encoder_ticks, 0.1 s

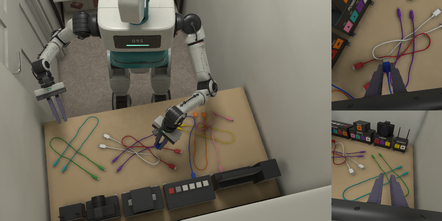R joints -26 31 42 135 70 -66 -21, 418 -364 947, 82 29 -50, 34 -94 0, 18. L joints 53 18 -40 94 50 -103 2, 543 86 901, 22 -22 -95, -71 -71 0, 19. Torso joints 341. Base. Camera 906 24 2255, -37 7 -93, 5 100 5
1750,2398,2530,3590,2849,1298,1813,18,2652,2256,1594,3113,2614,871,2075,19,341,0,0,2048

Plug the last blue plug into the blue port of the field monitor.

1750,2399,2531,3591,2848,1297,1815,18,2624,2332,1640,3141,2617,878,2114,10,341,0,0,2048
